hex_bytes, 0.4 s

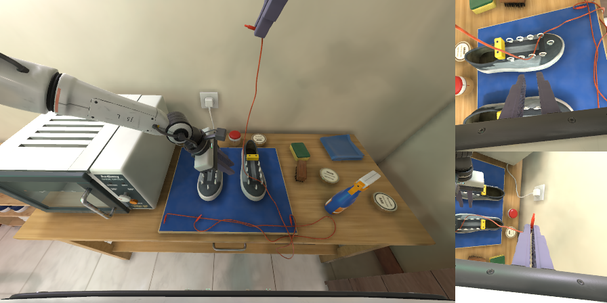R 70 76 406, -23 80 55, 7 -55 83, 4. L 10 470 334, 50 85 15, 3 15 -99, 22. Base. Head 0 49. Camera 608, 0 75 66, 100 0 0

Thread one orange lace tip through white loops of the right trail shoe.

29C79F7C09646DF7D8FF3800800800800800800D45800800800800800
